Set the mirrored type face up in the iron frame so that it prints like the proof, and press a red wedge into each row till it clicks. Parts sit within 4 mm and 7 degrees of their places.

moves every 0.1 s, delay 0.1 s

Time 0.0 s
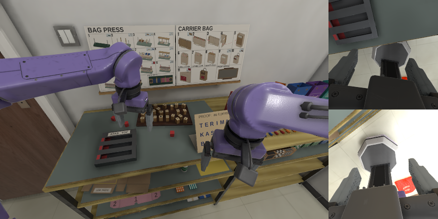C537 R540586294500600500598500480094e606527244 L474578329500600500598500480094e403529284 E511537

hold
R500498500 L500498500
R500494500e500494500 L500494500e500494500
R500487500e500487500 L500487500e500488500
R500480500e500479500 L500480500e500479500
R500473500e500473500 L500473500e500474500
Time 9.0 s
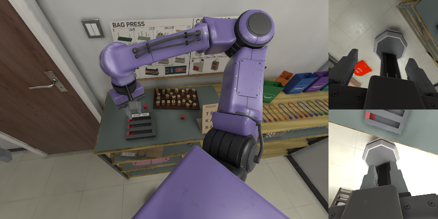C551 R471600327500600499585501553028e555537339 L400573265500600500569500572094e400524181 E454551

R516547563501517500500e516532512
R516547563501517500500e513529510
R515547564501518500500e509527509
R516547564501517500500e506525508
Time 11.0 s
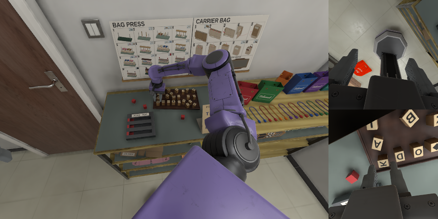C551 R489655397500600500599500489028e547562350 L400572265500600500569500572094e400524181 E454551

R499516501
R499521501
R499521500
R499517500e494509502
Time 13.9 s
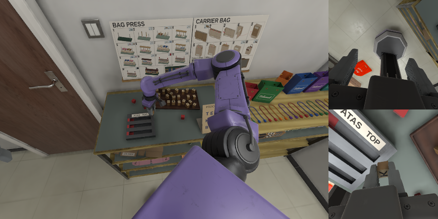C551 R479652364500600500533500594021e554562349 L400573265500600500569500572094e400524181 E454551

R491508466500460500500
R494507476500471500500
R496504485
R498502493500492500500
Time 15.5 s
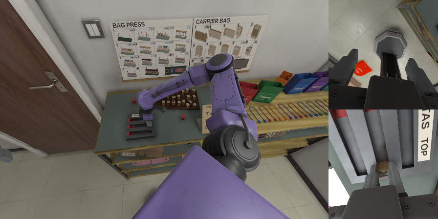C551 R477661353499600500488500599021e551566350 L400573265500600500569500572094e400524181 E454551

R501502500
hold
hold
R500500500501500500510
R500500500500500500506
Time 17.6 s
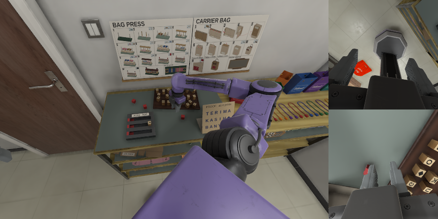C551 R522652376499600500440499580027e590581329 L400572265500600500569500572094e400524181 E454551

R571507535500477499500
R566510533500478499500
R557513528500481499500
R546514523501485499500
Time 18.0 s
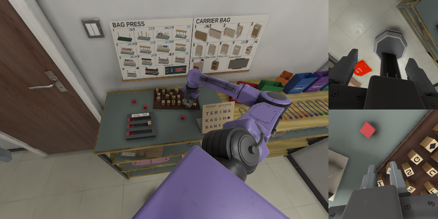C551 R542654386499600499423500564027e595586322 L400572265500600500569500572094e400524181 E454551

R532513516501489499500
R519509510
hold
hold
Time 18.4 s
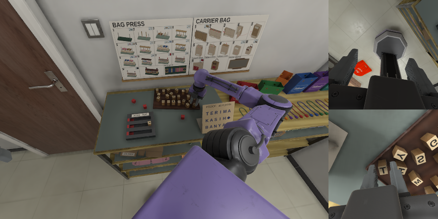C551 R550657390500600500417500556027e596587321 L400572265500600500569500572094e400524181 E454551

R501500500
hold
hold
R501501500500500500496
R502502500500501500500
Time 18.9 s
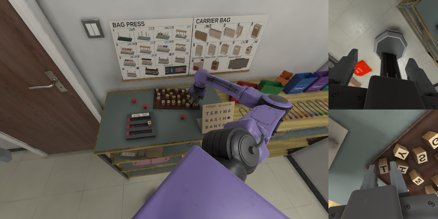C551 R551657390500600500417500556024e596587321 L400572265500600500569500572094e400524181 E454551

R502505500
R501507500
R500511500
R500513500
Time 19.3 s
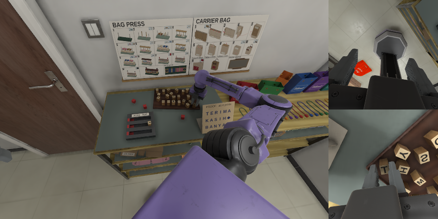C551 R551659390500600500418500557023e596587321 L400572265500600500569500572094e400524181 E454551

R500514500
R500512500
R500508500
hold
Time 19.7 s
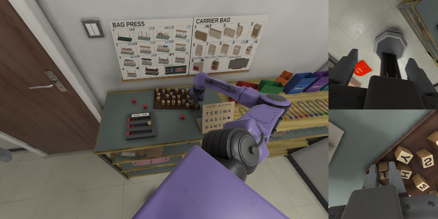C551 R551663390500600500418500557023e595587322 L400572265500600500569500572094e400524181 E454551

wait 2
R500500500
hold
R500500500500500500477
hold
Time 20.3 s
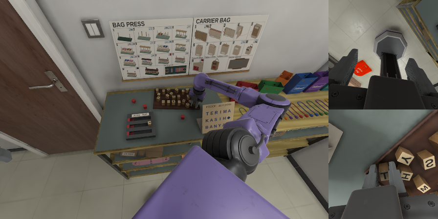C551 R551664390500600500418500557022e595587322 L400572265500600500569500572094e400524181 E454551

hold
hold
R500498500
R500490500
R499480499500501500500
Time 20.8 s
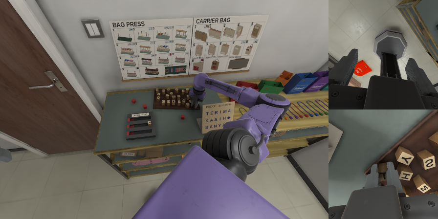C551 R551663390500600500418500557017e595587322 L400572265500600500569500572094e400524181 E454551

R492470497500507500500
R483465494500516500500
R467468489499531500500
R453474484499544500500
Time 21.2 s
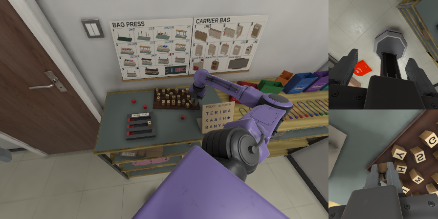C551 R547654389500600501425499567017e595586321 L400572265500600500569500572094e400524181 E454551

R442483481499554500500
R436490479500558500500
R433494478500561500500
R432497478500561500500
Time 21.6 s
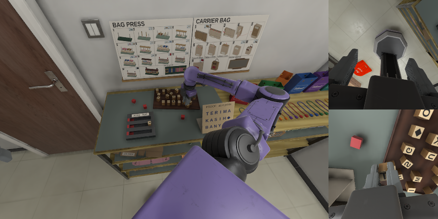C551 R530650384500600500473500596017e591581328 L400572265500600500569500572094e400524181 E454551

R432499477500562501500
R432500478500562501500
R432501477500562501500
R432501478500562501500
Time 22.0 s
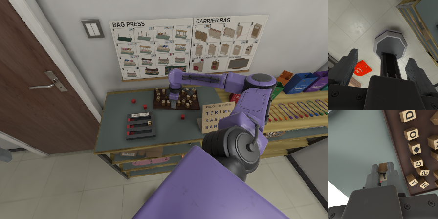C551 R509649377500600500535499594017e580574338 L400572265500600500569500572094e400524181 E454551

R432501478500562501500
R433502479500561501500
R437503480500558501500
R443506482500552501500
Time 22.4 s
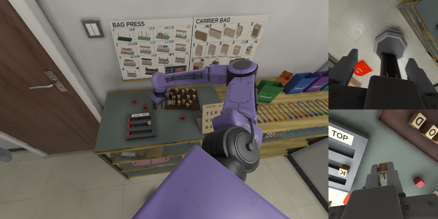C551 R489650371500600500583499555017e564566346 L400572265500600500569500572094e400524181 E454551

R453507484500544501500
R463507488500535501500
R476505492500523501500
R487503496500513500500
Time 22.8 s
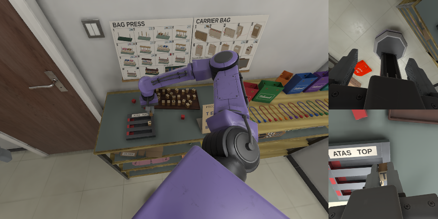C551 R476652367500600500598500517017e551562350 L400572265500600500569500572094e400524181 E454551

hold
hold
hold
hold
R499505500
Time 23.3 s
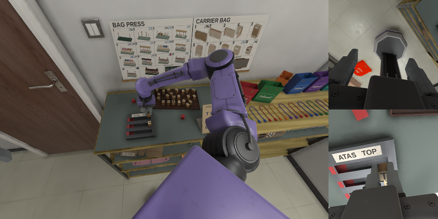C551 R475653366500600500599500513017e549562350 L400572265500600500569500572094e400524181 E454551

R499509501
R500514501
R500515501
R500515500501500501500
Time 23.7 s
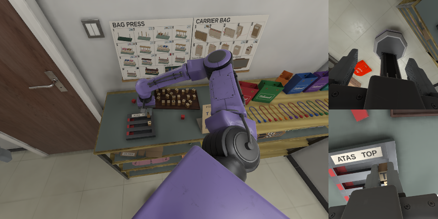C551 R475656366500600500599500513017e548562350 L400572265500600500569500572094e400524181 E454551

R500514500
R501512500
R501511500500500500500e499507501
R502509500
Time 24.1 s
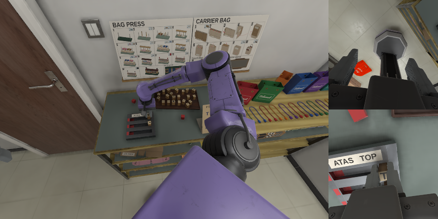C551 R475660366500600501599500513017e547564350 L400572265500600500569500572094e400524181 E454551

R501507500
hold
hold
hold
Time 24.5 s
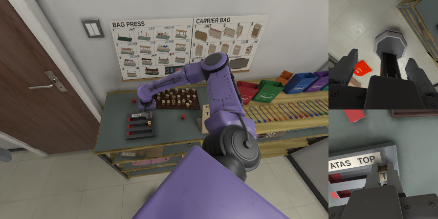C551 R475661367500600501599500513017e547565351 L400572265500600500569500572094e400524181 E454551

R500501500500500500510
hold
hold
hold
R500498500
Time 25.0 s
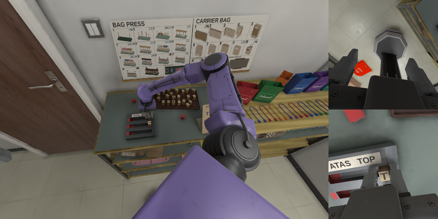C551 R475662366500600501599500513027e547565350 L400572265500600500569500572094e400524181 E454551

R500490500
R502481501
R509473509503503499500
R519470518506506498500
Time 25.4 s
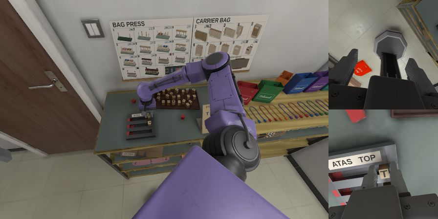C551 R476658367500600501599500512027e548563350 L400572265500600500569500572094e400524181 E454551

R532473531511509497500e531494493
R544480540515512496500e536501492
R553488547517513496500
R558495550519514495500
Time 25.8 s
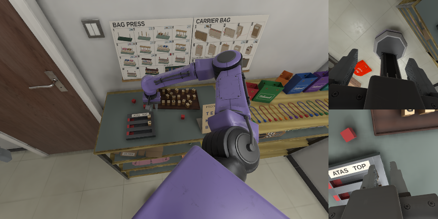C551 R487651377504599514600496502027e558563348 L400572265500600500569500572094e400524181 E454551

R560499552520515496500
R560502551520515496500
R561503551521515497500
R561503551521514498500
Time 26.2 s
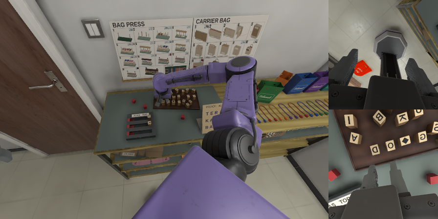C551 R504651392511594532599493485027e569566344 L400573265500600500569500572094e400524181 E454551

R561504551522514499500
R561504551522514499500
R561504551522514500500
R559504551522513500500
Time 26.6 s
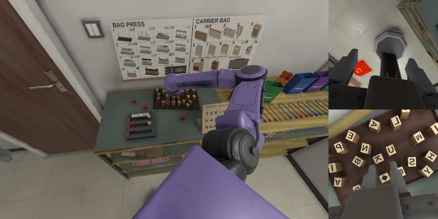C551 R522652408518585549595498470027e578572339 L400573265500600500569500572094e400524181 E454551

R554505547520511501500
R548506543518509501500
R540507536515507501500
R532507529512506501500
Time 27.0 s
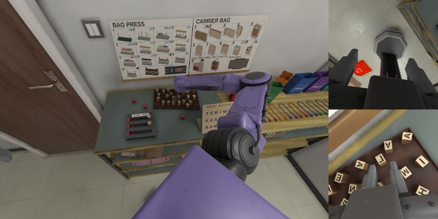C551 R538653421523575562592505460027e582575337 L400573265500600500569500572094e400524181 E454551

R520505519
R511502511
hold
R502500501501500500500
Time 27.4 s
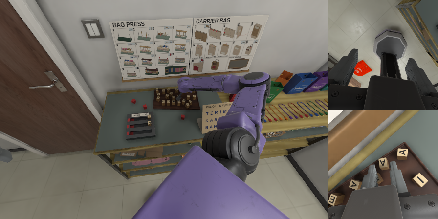C551 R543655426525571566590508458027e581575337 L400573265500600500569500572094e400524181 E454551

R500500500
hold
hold
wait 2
R501504504
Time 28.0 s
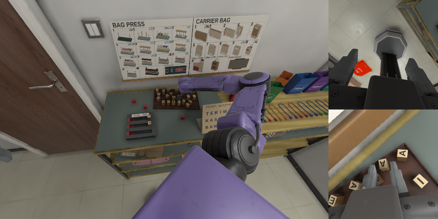C551 R543655426525570567590509458027e581575337 L400573265500600500569500572094e400524181 E454551

R501508508
R503513513
R503516515e481494513
R504515514e482496512
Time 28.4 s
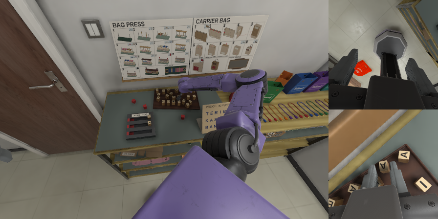C551 R543658429525570567590509458027e577573340 L400573265500600500569500572094e400524181 E454551

R504513512e486498509
R503508508
hold
hold
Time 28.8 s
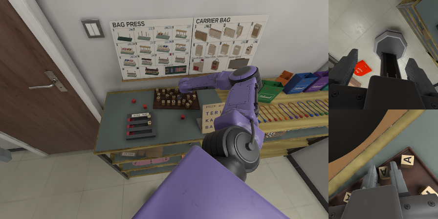C551 R544661432525570567590508458027e573573342 L400572265500600500569500572094e400524181 E454551

hold
hold
R500500500500500500473
hold
hold
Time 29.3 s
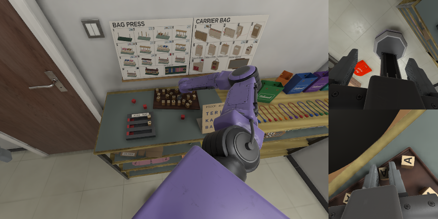C551 R544661432525570567590509458017e573573342 L400572265500600500569500572094e400524181 E454551

hold
R500499499
R501493494
R501485487
R501474479499499499500
R498468471496496496500
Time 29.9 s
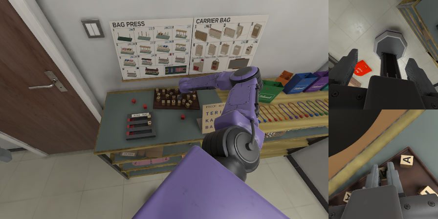C551 R545659430525570567590509458017e578574339 L400572265500600500569500572094e400524181 E454551

R489469466488486489500
R478474462479476481500
R469483461471466475500
R464489461467461473500
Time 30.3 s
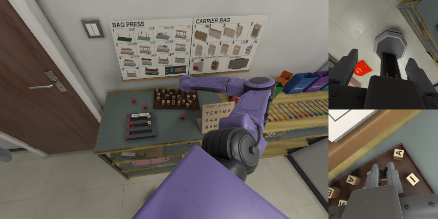C551 R541650420524575561595494470017e585578334 L400572265500600500569500572094e400524181 E454551

R462494462466457475500
R461497462465455477500
R461499462466453480500
R461499462466452483500
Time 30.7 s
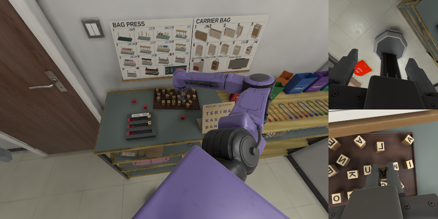C551 R530648409522588543592467519017e581573338 L400572265500600500569500572094e400524181 E454551

R461500462466451486500
R460499462466450488500
R460499462466449491500
R460498462467449494500e467485515
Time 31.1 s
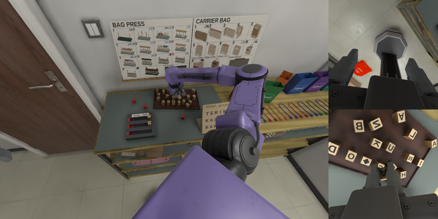C551 R519648398520596521564471571017e572567343 L400572265500600500569500572094e400524181 E454551

R460498462467449498500e469490513
R460497462468449501500
R459497462468449505500
R459497462469449507500
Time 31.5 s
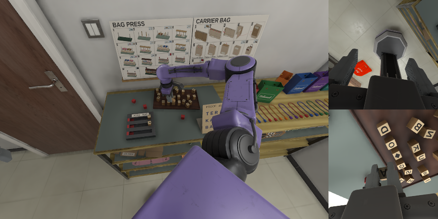C551 R507647387518598498517499599017e563564347 L400572265500600500569500572094e400524181 E454551

R459496462469449511500
R459496462470449513500
R459495462470450517500e469509508
R460496462470451519500
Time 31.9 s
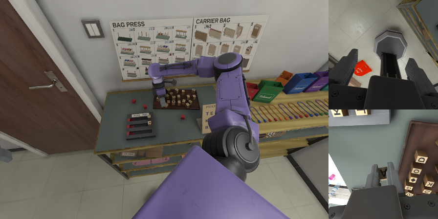C551 R495647376515596476464528589017e553564349 L400573265500600500569500572094e400524181 E454551

R460496462470452522500
R460497462471453525500
R461498462472455528500
R462501463472457530500
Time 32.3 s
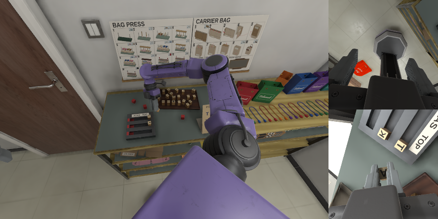C551 R482645364513588454421537549017e543568351 L400573265500600500569500572094e400524181 E454551

R466506465474461531500
R471511468477465529500
R477514473481472526500e480527499
R483513479485478521500
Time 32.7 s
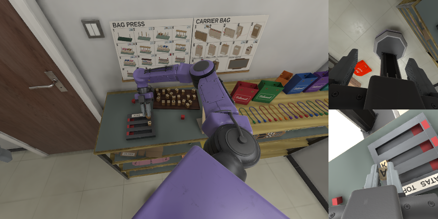C551 R472647354510576436401517504017e535575351 L400573265500600500569500572094e400524181 E454551

R489510486490486515500
hold
hold
hold
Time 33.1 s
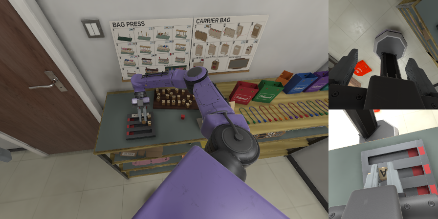C551 R469650350509571430401500488017e532579351 L400572265500600500569500572094e400524181 E454551

hold
hold
R500504500
R501509500
R501513500
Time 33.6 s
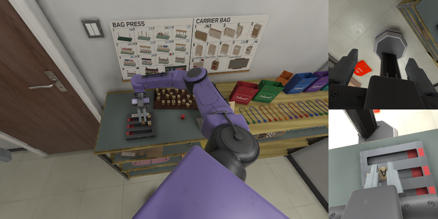C551 R469651350509571430401500487017e532580351 L400572265500600500569500572094e400524181 E454551

R501515500
R500515500
R500514500
R500512500
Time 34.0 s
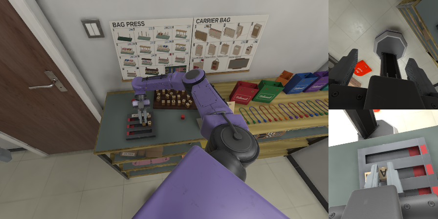C551 R469655350509571430401500487017e531582351 L400572265500600500569500572094e400524181 E454551

R500511500
R500509500
R500509499
hold
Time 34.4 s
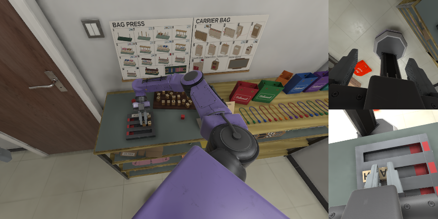C551 R469658350509571430401500487017e530583350 L400572265500600500569500572094e400524181 E454551

hold
hold
hold
R501500499499500500510
R501500499499500500508
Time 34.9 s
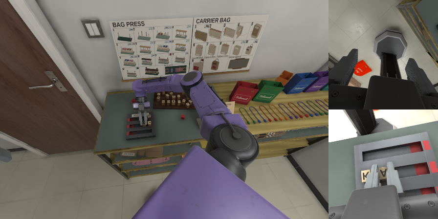C551 R469659350509571430401500487019e529583350 L400572265500600500569500572094e400524181 E454551

R500498500
R500490500
R501480503501501499500
R507475513508505496500
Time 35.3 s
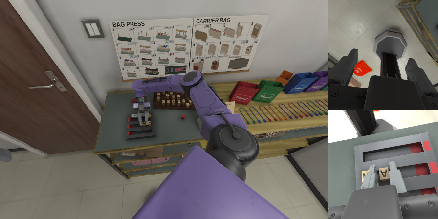C551 R469658350509570429401500487025e530583350 L400572265500600500569500572094e400524181 E454551

R514474526516511492500
R522480540524518489500e534475503
R528486549529523487500e540477501
R532493555532526488500
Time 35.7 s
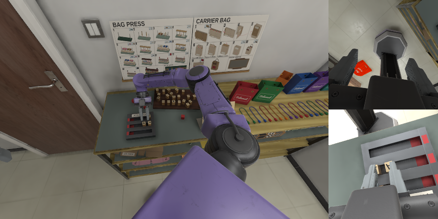C551 R473651357507580440400508499025e539575352 L400572265500600500569500572094e400524181 E454551

R533498557534528489500
R533501558534529491500
R533502558534530494500
R533503558533531497500
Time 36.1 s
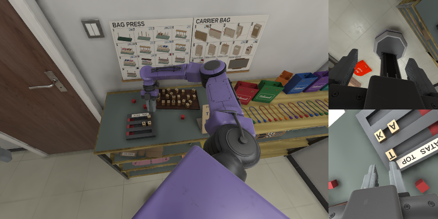C551 R483650374504595469406515532025e550571350 L400572265500600500569500572094e400524181 E454551

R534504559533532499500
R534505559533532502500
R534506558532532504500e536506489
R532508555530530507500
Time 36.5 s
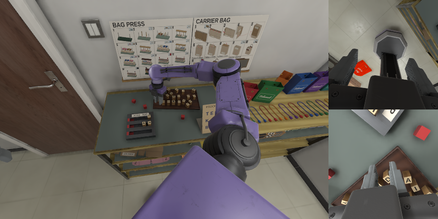C551 R493651392501600502423499563025e561570348 L400572265500600500569500572094e400524181 E454551

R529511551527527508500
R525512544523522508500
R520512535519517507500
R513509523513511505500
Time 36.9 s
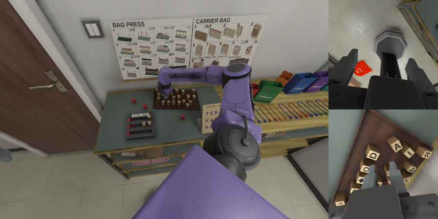C551 R501655407497596529444474579025e567572345 L400573265500600500569500572094e400524181 E454551

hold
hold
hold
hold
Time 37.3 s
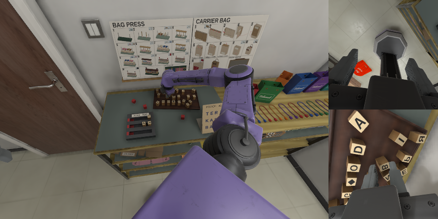C551 R504656411497593538451466580025e569573345 L400573265500600500569500572094e400524181 E454551

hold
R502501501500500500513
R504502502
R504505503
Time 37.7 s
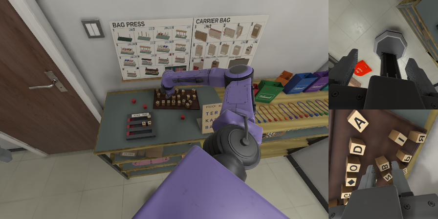C551 R504657411497593538451466580038e569573345 L400573265500600500569500572094e400524181 E454551

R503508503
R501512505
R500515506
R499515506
